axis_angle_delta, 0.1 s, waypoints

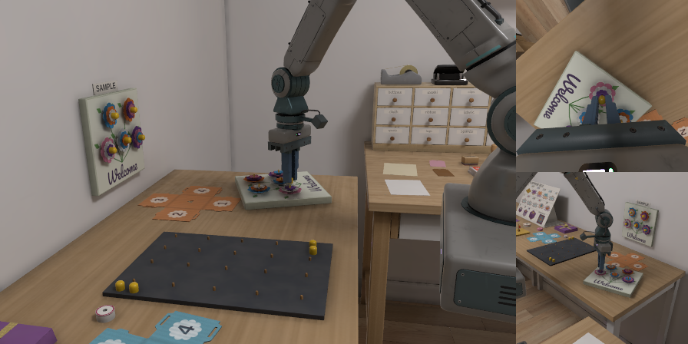R 513 -147 864, 1 -1 -100, 31 95 0, 13. Base. Camera 199 814 1175, 37 -89 -28, -93 -38 -2

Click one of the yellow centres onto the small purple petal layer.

position: -0.1 0.2 -0.6; gripper: 0.0
base: 0.0 0.0 0.0
